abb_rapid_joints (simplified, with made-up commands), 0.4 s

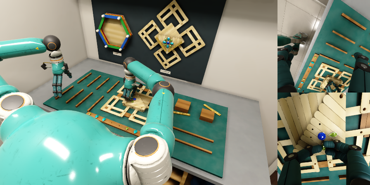R joints 112 21 -73 54 86 -90 -113, 592 41 844, 0 -1 -100, -98 17 0, 4, tips 0 -13 130, 12 7 130, -12 10 131. L joints 122 105 -82 124 -70 91 66, 392 337 982, 1 0 -100, 94 33 1, 126, tips 0 88 138, 12 -86 139, -12 -87 139. Torso joints 396. Base. Camera -162 -289 1507, 75 28 -60, 36 -93 2
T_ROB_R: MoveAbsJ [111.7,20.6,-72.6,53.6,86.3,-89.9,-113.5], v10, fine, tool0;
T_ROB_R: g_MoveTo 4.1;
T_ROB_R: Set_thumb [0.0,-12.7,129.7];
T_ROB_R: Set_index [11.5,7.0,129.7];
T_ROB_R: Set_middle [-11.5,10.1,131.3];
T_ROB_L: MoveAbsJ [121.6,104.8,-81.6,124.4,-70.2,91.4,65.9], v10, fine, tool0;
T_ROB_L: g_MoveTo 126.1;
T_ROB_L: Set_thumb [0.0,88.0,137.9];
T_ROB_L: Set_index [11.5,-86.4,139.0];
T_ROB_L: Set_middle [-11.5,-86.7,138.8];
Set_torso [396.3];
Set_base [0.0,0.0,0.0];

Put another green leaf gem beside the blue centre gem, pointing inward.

T_ROB_R: MoveAbsJ [111.5,20.5,-72.7,53.5,86.1,-89.7,-113.5], v10, fine, tool0;
T_ROB_R: g_MoveTo 0.2;
T_ROB_R: Set_thumb [0.0,-11.0,129.1];
T_ROB_R: Set_index [11.5,7.7,129.6];
T_ROB_R: Set_middle [-11.5,6.1,129.2];
T_ROB_L: Set_thumb [0.0,88.2,137.8];
T_ROB_L: Set_index [11.5,-86.1,139.3];
T_ROB_L: Set_middle [-11.5,-86.5,138.8];
Set_base [-0.1,0.1,0.0];
